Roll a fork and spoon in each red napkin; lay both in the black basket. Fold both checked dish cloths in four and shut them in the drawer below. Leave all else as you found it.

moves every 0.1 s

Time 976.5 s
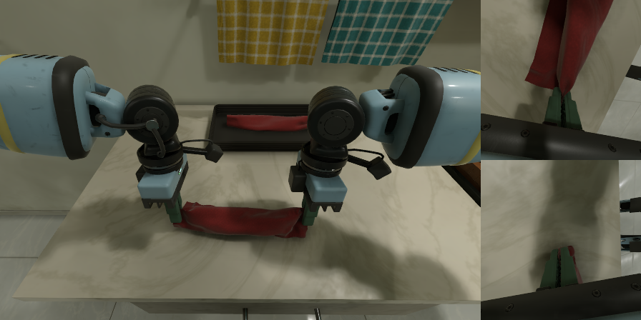C546 R538597304499597477499477403003e610531288 L474598306501597476500476403003e406523287 E500545

R501505507484500500500 L500504508485500500500e514511510
R500505508484500500500 L501505509484500500500
R500505509484500500500 L500505509484500500500
R500504508486500500500 L500504508486500500500
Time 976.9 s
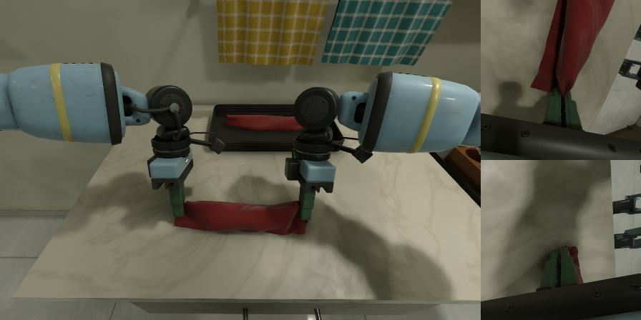C546 R538599308499589454500454411003e604537291 L474600310501589454500454411003e412529292 E500545

R500504506487500500500 L500503506487500500500
R500503506488500500500 L500502506487500500500
R500503506489500500500 L501502506488500500500
R500502504493500500500
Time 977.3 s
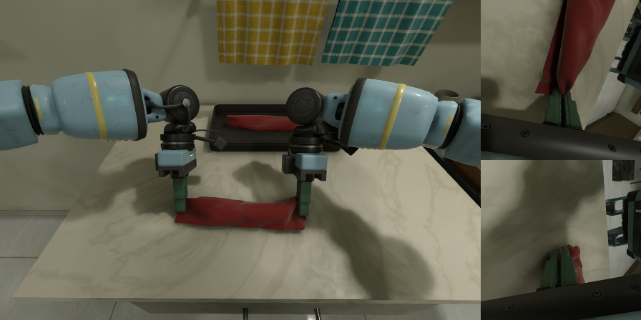C546 R538600311499580439500439420003e598542294 L474601312501579439500439421003e419535295 E500545

L500501501498500500500
hold
hold
hold
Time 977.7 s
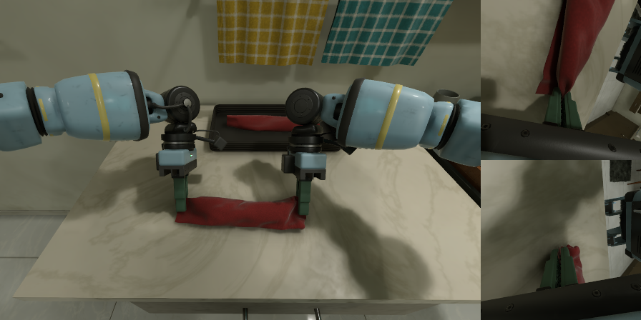C546 R538600311499579439500439421003e597543295 L474601313501579439500439421003e419536296 E500545

R500500500499500500500
Re499497500
hold
hold
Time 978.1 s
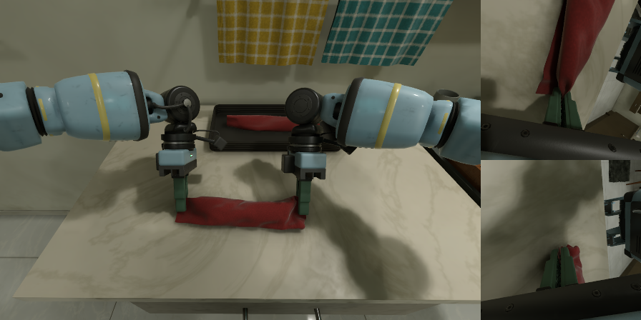C546 R538600311499579439500439421003e597542295 L474601313501579439500439421003e419536296 E500545

hold
hold
hold
R499500500 L501501500
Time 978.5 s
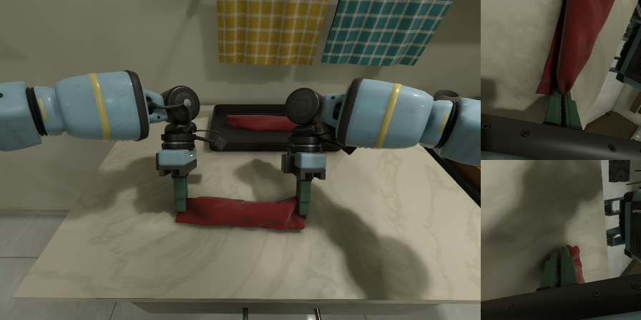C546 R538600311499579439500439421003e597542295 L474601313501579439500439421003e419536296 E500545

R498501500500500500510 L501501500500500501510
R499500501500500500505 L501500501500500501506
R500499501500500500506 L500498502500500500503
R500498501 L500498502
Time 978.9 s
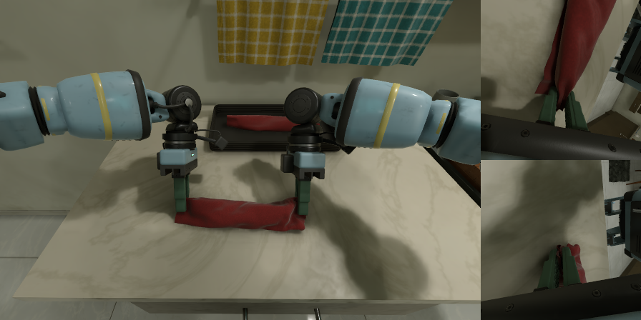C546 R538600311499579438500438421014e596542295 L475601313500579439500439421015e420536296 E500545

R500497501500500500512 L500497502500500500506
R500495504501500500500 L500495504501500500500
R500493507502500500504 L500493507502500500504
R500492508503500499500 L500492508502500500500
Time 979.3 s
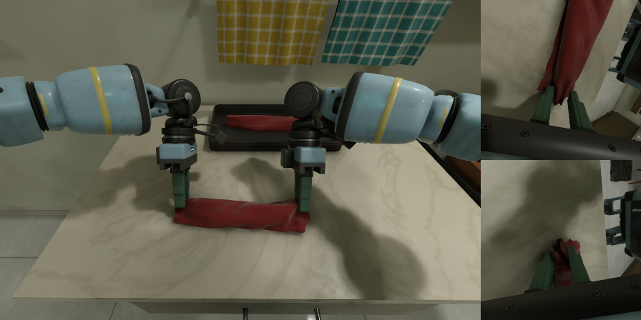C546 R538598313499580440499440420024e596541295 L474598315500580440500440420024e421535296 E500545

R500492508503500499510 L500492508503500500510
R500491507506500500500 L500491508506500500500
R500490506510500500510 L500490506510500500510
R501489506511500500500 L500490505512500500500e491482494
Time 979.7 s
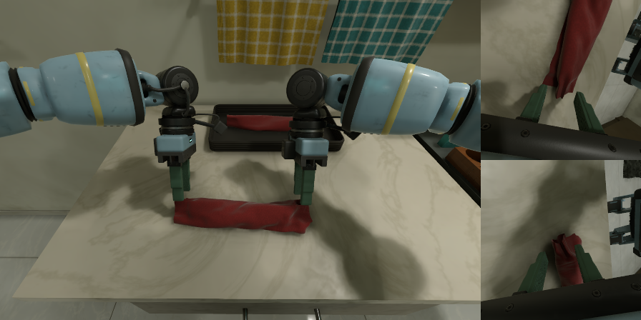C546 R538594316500586449499449414044e597538295 L474594318500586449500449414044e420531295 E500545

R500490504512500500513e509484495 L500490504512500500513e492481494
R500492498515500500500 L500492499514500500500
R500493492517500500513 L499492492517500500513
R500494488518500500500 L499494487518500500500
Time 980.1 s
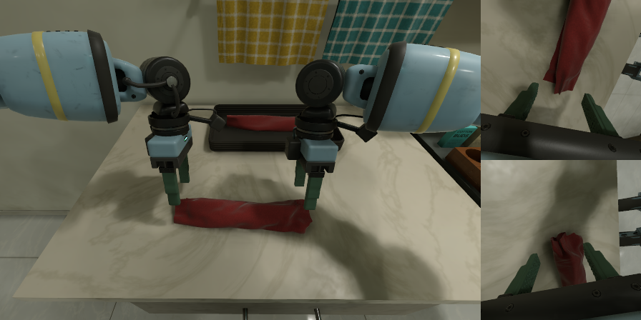C546 R538590314500595470499470405070e603531291 L474591317500596470500470404070e413523291 E500545

R500492488518500500503 L500494487518500500503
R500496490515500500500 L500497489515500500500
R500500491513500500503e509489492 L500500492513500500503
R500502492511500500500 L500502492511500500500
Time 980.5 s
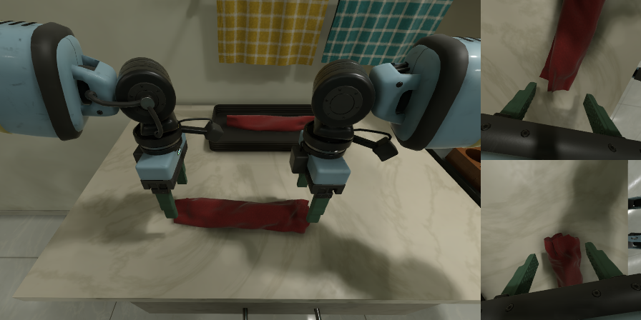C546 R538589310500600493499493400076e610526287 L475590312500600493500493400076e407517286 E500545

R500502493510500500500 L500501492510500500500
R500501496506500500500 L500501495506500499500
L500500499
R500500500 L499500501500500500500
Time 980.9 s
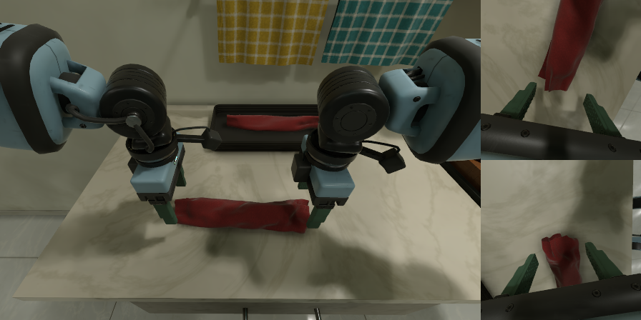C546 R538589309500600500499500400076e612524285 L475590311501600500500500400076e404515284 E500545

R500500500500500500500
R500502500500500500512 L500502501500500500508e503497500
R498512502 L500513506
R497523503 L499524511
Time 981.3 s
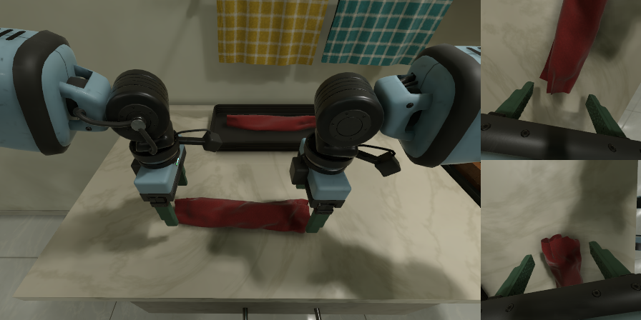C546 R537593309500600500499500400088e611525286 L474593313501600500500500400084e405515284 E500545

R497523502 L499524509
R499518501 L500518504
R500516499 L501514501
R500515499e498505502 L500513500
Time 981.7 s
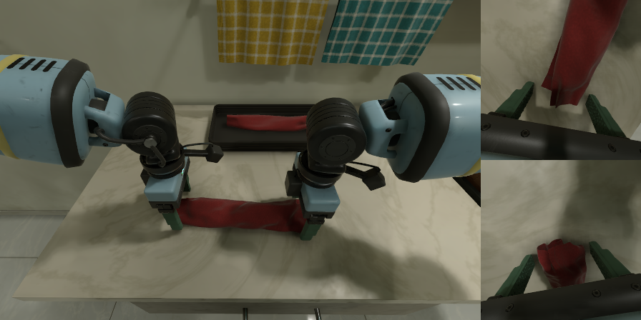C546 R537601309500600500499500400088e610530288 L474601314501600500500500400084e406520287 E500545

R500509500 L500509500
L500503500
hold
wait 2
R500501500 L500501500
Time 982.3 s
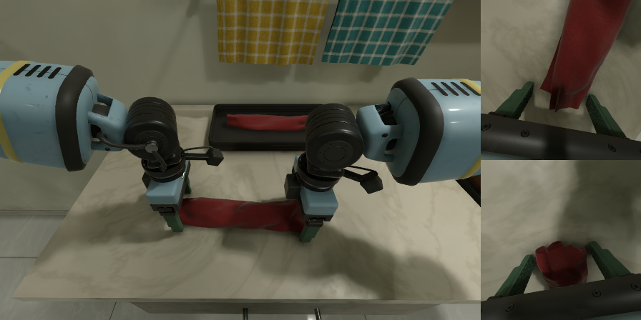C546 R537602309500600500499500400088e610530288 L474603314501600500500500400084e406521287 E500545

R500502500 L500502500
R500503500 L500503500
hold
R500502500 L500503500
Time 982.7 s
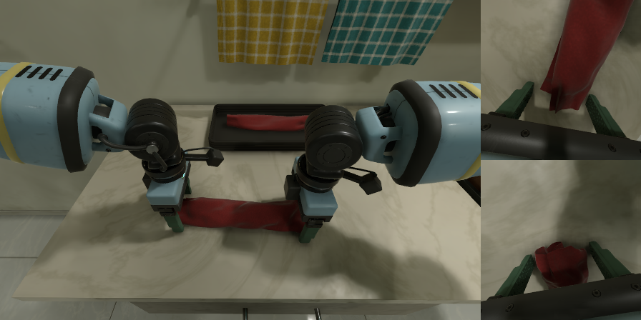C546 R537603309500600500499500400087e610531288 L474603314501600500500500400084e406521287 E500545

R500502500500500500488 L500503500500500501489
hold
L500502499
hold
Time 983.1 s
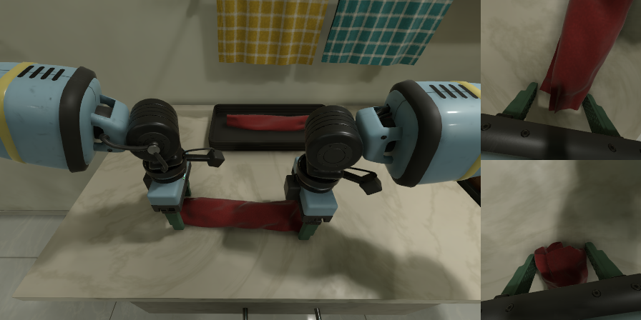C546 R537603309500600500499500400075e610531288 L474603314500600500500500400072e407521288 E500545

R500502501500500500488 L499503500500500500489
hold
R500502501500500499488 L500502499500500500490
hold
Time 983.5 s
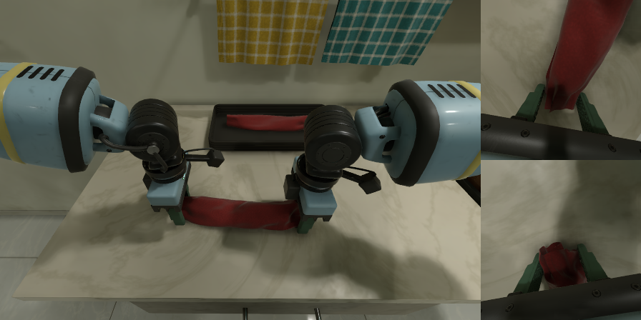C546 R537603310500600500499500400052e610531288 L474603314500600500500500400051e407521288 E500545

R500502501500500500500 L500503499500500500497
hold
R500502501500500500490 L500502499500500500490
hold
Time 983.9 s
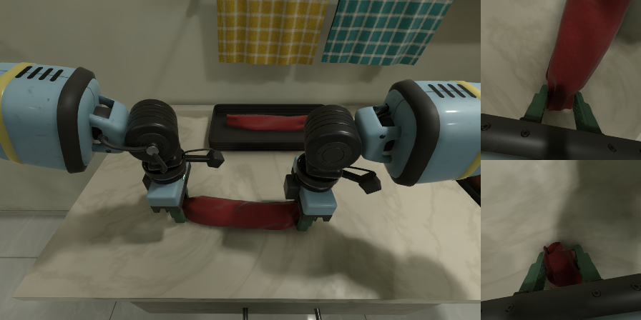C546 R537603310500600500499500400042e610531288 L474603314500600500500500400038e407521287 E500545

R500501501500500500497
L500502499
hold
R500502501
R500502501500500500490 L500501499500500500490
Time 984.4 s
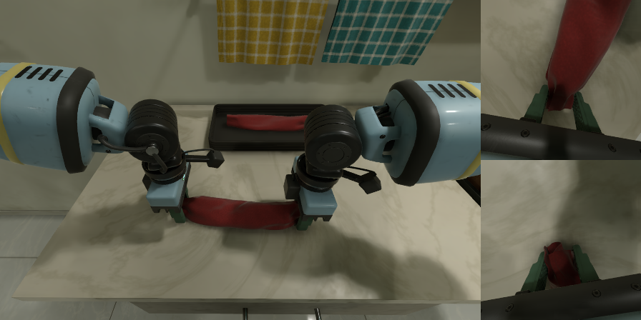C546 R537603310500600500499500400038e610531288 L474603314500600500500500400038e407521287 E500545

L500502499
R500501501 L500502500500500500497
hold
hold
